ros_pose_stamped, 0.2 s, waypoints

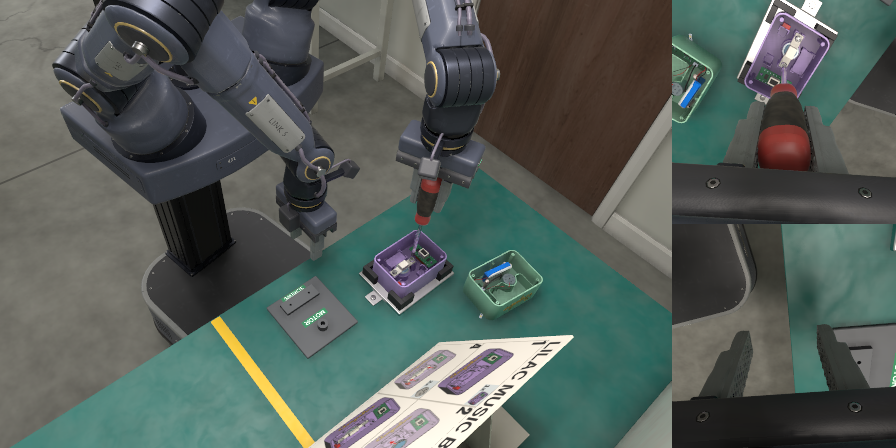R 371 -85 850, 0 0 -100, 99 -17 0, 50. L 536 15 1014, 0 0 -100, -97 -23 0, 29. Base. Camera 769 -506 1624, -39 49 -78, 75 66 4
right_pose: {position: {x: 0.3711, y: -0.0851, z: 0.8501}, orientation: {x: -0.765, y: -0.644, z: 0.001, w: 0.001}}
right_gripper: {position: 0.0498}
left_pose: {position: {x: 0.5363, y: 0.0147, z: 1.0141}, orientation: {x: 0.785, y: -0.619, z: -0.001, w: 0.002}}
left_gripper: {position: 0.0288}
base: {forward: 0.0000, left: 0.0000, turn_left: 0.000}

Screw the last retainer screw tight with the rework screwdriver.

right_pose: {position: {x: 0.3712, y: -0.0854, z: 0.8499}, orientation: {x: -0.765, y: -0.644, z: 0.001, w: 0.001}}
left_pose: {position: {x: 0.5367, y: 0.0150, z: 1.0088}, orientation: {x: 0.837, y: -0.547, z: -0.001, w: 0.002}}
left_gripper: {position: 0.0002}
base: {forward: -0.0001, left: 0.0002, turn_left: 0.000}
